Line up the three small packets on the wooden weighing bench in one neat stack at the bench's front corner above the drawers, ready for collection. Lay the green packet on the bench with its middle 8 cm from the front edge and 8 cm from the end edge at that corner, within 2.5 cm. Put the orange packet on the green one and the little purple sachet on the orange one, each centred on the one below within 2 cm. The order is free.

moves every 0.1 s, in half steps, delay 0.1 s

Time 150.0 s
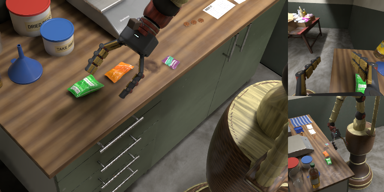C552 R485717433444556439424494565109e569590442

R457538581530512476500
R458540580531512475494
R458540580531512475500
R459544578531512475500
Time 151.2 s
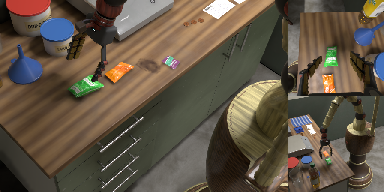C552 R466740466466592480433491574100e550597446

hold
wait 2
R504496501
R507494500
hold
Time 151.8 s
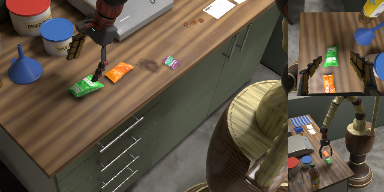C552 R466740466466592480433491574100e550597446

hold
hold
R507510490
R511522479500498500493
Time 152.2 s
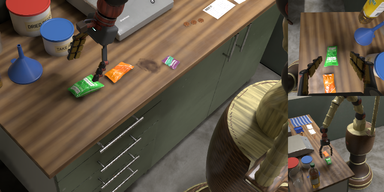C552 R466740466466592480433491573101e550597446

R513534473
R510536480500498500484
R508540488500500500500
R506540494500500500481
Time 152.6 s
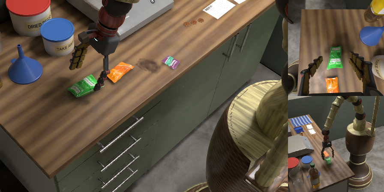C552 R468748462467592480432491573090e547600446

R504536498
R503530499
R502516501
hold
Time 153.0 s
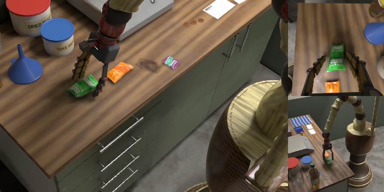C552 R468755461467592480432492573078e544604447

hold
R504496498500500500464
R503496499
hold
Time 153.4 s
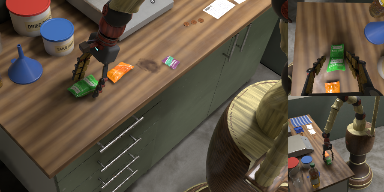C552 R468755461467592480432492573078e544605447

hold
hold
hold
hold
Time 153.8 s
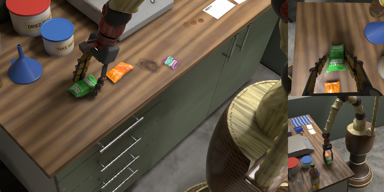C552 R468755461467592480432492573061e544605447

hold
hold
hold
R504494498
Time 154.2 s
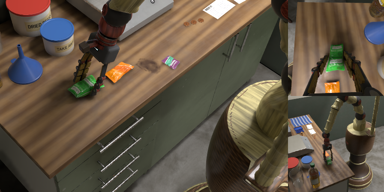C552 R468755461467592480432492573060e544605447

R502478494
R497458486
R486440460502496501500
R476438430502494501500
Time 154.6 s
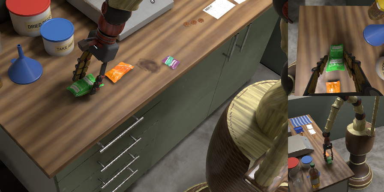C552 R467750460467592480432492573060e545602446

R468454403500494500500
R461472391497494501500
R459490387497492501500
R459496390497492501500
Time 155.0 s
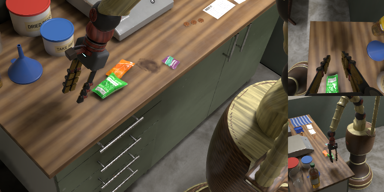C552 R460743440468592479429491570042e546597435

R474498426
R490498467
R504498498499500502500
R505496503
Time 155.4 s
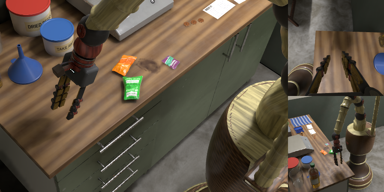C552 R455743428469592478427491568042e542598428

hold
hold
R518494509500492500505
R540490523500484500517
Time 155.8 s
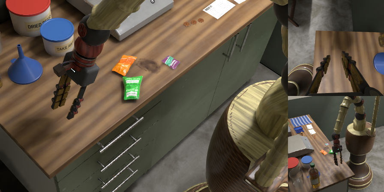C552 R456743428468592478427491567042e542598428

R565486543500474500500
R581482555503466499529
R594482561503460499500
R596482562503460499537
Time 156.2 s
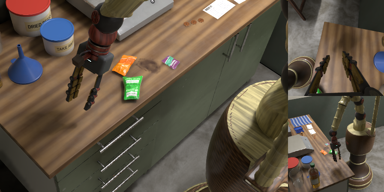C552 R471740438474592472413490549053e550594434

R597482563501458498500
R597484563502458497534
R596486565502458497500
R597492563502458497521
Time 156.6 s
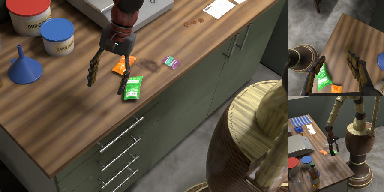C552 R487738449481593467404490526083e557592440

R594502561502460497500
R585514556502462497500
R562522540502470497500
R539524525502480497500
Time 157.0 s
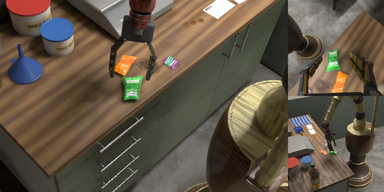C552 R504739461491593464400490500100e562591447

R520516510502490497500
hold
hold
R503498499
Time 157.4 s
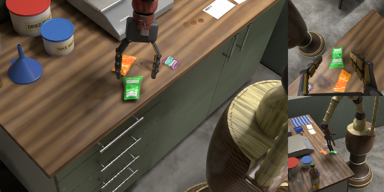C552 R507742463495593464401492493100e561593450

hold
R499508502500500500496
R493522503
R492538502500500500487
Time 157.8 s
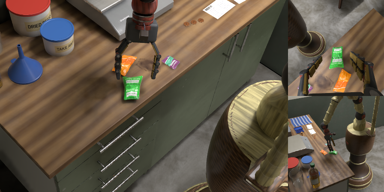C552 R507743463495593464401492493100e561594450

R493546503
R496544502501500503481
R501536503
R502524501
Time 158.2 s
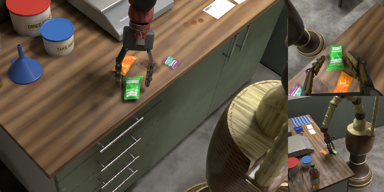C552 R505752464495593464401491493078e556599453

hold
R503500499
hold
R503496499500500500464
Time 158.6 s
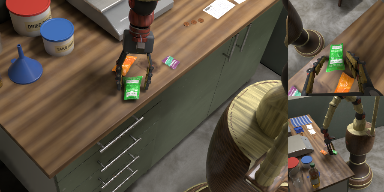C552 R505755464494593464401491493078e554601455

hold
hold
hold
hold
hold
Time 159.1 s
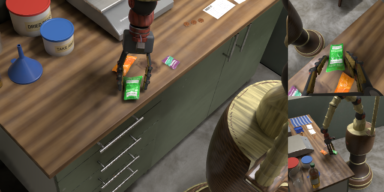C552 R505755464494593464401491493066e554601455

hold
hold
hold
hold
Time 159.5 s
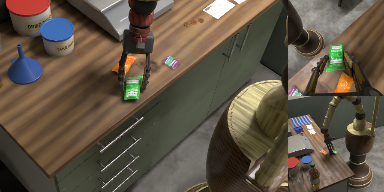C552 R505755464494593464401491493060e554601455

hold
hold
R499478497500504500500
R492458490500508500500
R471440471500516500500
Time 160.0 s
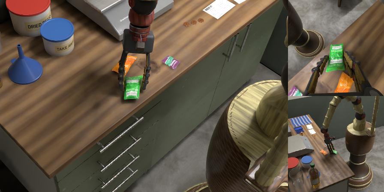C552 R505753463494593465401491495060e555601454

R450440448500524500500
R428454431500528500500
R416472424499530502500
R411488421497530501500
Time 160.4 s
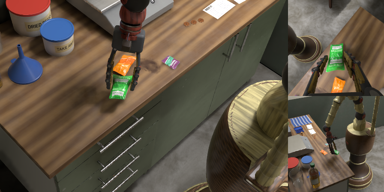C552 R493743453489594467401492511060e556594445

R412494419497532501500
R414496420498532503500
R415494418498532503500
R415494418498532503500
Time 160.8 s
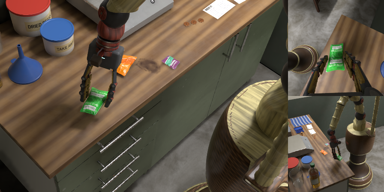C552 R476743437482594470405492532060e550595436

R414496420499532502500
R417504422499530502500
R419512426499530502500
R435526439499526502500
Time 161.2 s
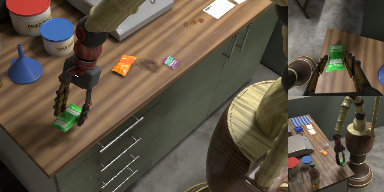C552 R456744419476594475416492553060e540599424

R450534453501522503500
R469538470499518504500
R484534485501514503500
R496522495499508502500
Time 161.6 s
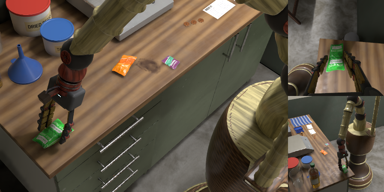C552 R449751412472594478423492563060e535603420

hold
hold
hold
hold
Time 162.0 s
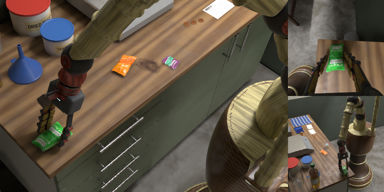C552 R448753411471593479424491565060e533605420

R503504499500498500500
R503508499500498500524
R504508501500498500500
hold
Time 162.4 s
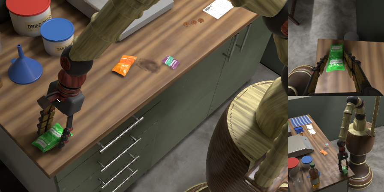C552 R448755411472593479424492564060e532606420

hold
hold
R503496499
hold
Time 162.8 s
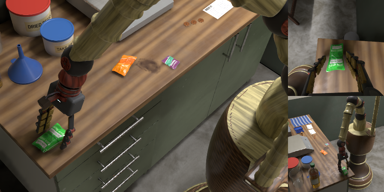C552 R448755411472593478424491564083e532607420

hold
R504494501
R505476503
R508454510500498500500
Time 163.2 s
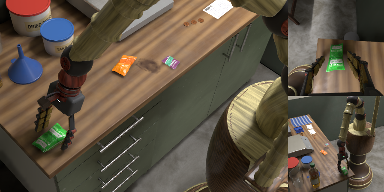C552 R448754412472593478423492564084e533606420

R523434531499496502500
R539428557499494502500
R555442581500492500500
R562464595500490500500
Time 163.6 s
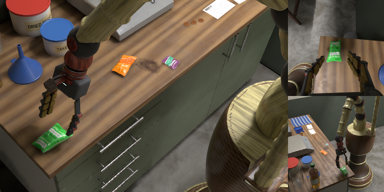C552 R453742419471593477422491562084e539599423

R567486603500492500500
R568494604500492500500
R568498604501492498500
R568496604501492498500
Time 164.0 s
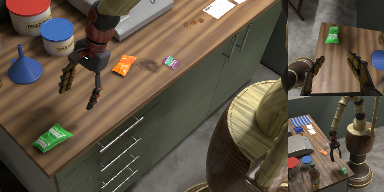C552 R466740439472593475418491557084e548595432

R568498604501492498500
R571498604501492498500
R571500604501492498500
R570498605500492500500
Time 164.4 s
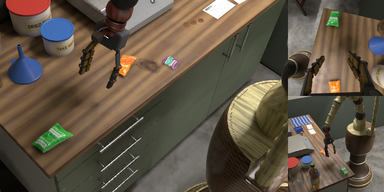C552 R480739462474593473415491552084e556594446

R568502604500492500500
R568506604501492498500
R564516599501492498500
R559524589501492498500
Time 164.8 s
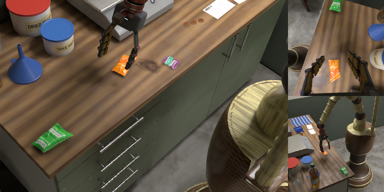C552 R492740480475593471413491548084e560596454

R544530564501494498500
R528530537501496498500
R511518517
R505506503
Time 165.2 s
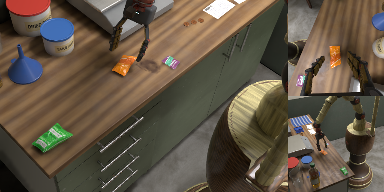C552 R499747492477592470411492544084e561601464

hold
hold
hold
R502516501500498500496
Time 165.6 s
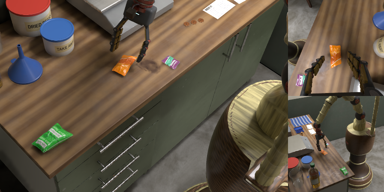C552 R499747492477593471411492544084e561601464

R503534499500496500484
R502544497
R501536498
R503518499
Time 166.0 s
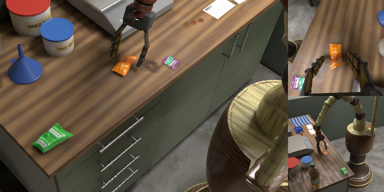C552 R499754492478593470410492543084e559605466

hold
hold
R503496499502500501463
hold
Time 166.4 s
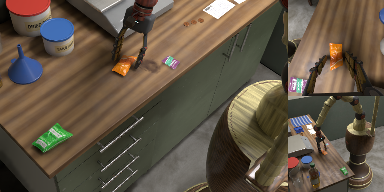C552 R499755492477593470410492543067e558606467

hold
R503498499
hold
hold
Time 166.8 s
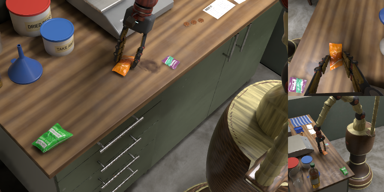C552 R499755492477593471410491543050e558606467

hold
hold
R503494499
R502480497
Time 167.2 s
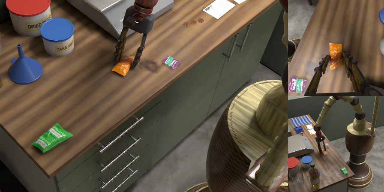C552 R499755492477593471410491543049e558606467

R497460491500502500500
R486438474500506500500
R473426454500508500500
R459436431500510500500
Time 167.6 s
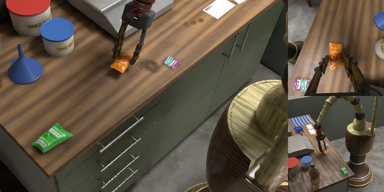C552 R496745487476593472412491546049e561599460

R447454416497510501500
R443476408497510501500
R440486406499510502500
R442492405499510502500
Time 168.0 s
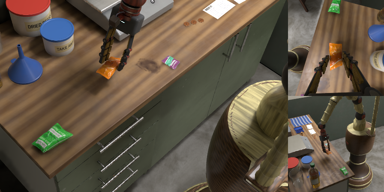C552 R487740472475593473414492551049e559595452

R443492404499510502500
R443492404498510503500
R443492404499510502500
R441492404499510502500
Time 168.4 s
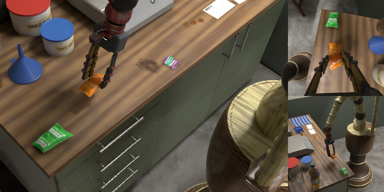C552 R475739453473593475418491557049e555594441

R441492404499510502500
R441492404498512503500
R442494405498512503500
R444498406497510501500
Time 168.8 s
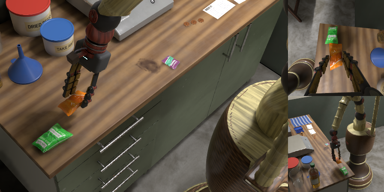C552 R463738434471593478423491563049e549594431

R446504410497508501500
R450510422499508502500
R463520435499508502500
R473524456499506502500
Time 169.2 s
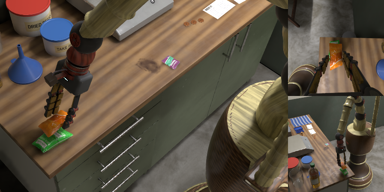C552 R452741416470593479427492568049e543597422

R486524474499504502500
R497516491
R501504498
hold
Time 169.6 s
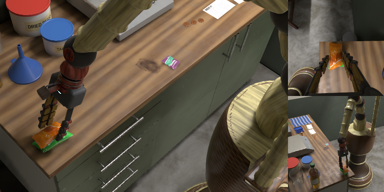C552 R449745412469593479429492570049e538600419

hold
hold
R503502499500498500500
R503506499500496500525
R503506499500496500500
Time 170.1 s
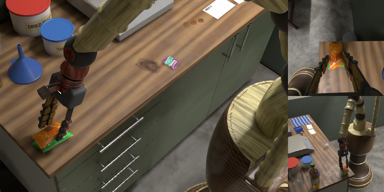C552 R449746411469593479428492569049e537601419

hold
hold
R504496501
hold
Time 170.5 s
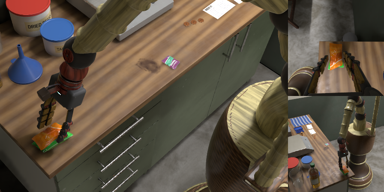C552 R449747411470593479427492568061e537601419

hold
hold
R504494501
R505478503502498501500
R512460508503494502500
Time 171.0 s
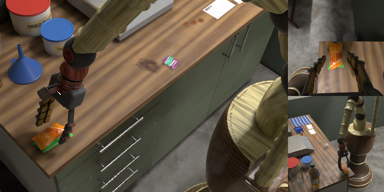C552 R449746412470593479427492568074e538601419

R529446526509484504500
R550446547517474504497
R567462565519468503500
R576480574521466504500
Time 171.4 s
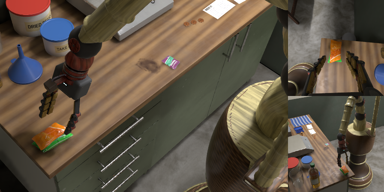C552 R454738416469593482421486560074e545595420

R578496577522464503500
R578502577522464503496e530482524
R578504577522466503500e528486523
R581504577522466503500e532488524
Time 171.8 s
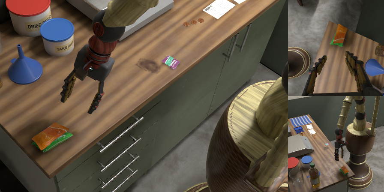C552 R468736431470595487410476536070e554590425

R581504577522466503500e535492523
R581504577522466503500
R580506578522466503497
R580506578522464503500
